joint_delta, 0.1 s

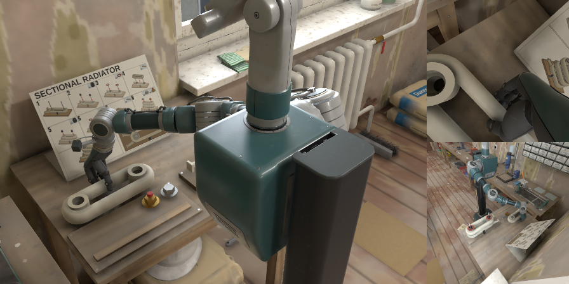R joints 64 0 -73 42 61 -68 26, 628 86 14, -44 0 -90, 86 27 -43, 23, tips 14 23 124, 21 63 126, 6 59 125, -12 54 119, -28 70 109. Torso joints 732. Base. Camera -391 494 941, 62 -52 -59, -65 -76 -1

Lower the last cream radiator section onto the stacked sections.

R524548515591512438529485t501531489i499487496m499484492r501487493l500501500 T501 B500500500
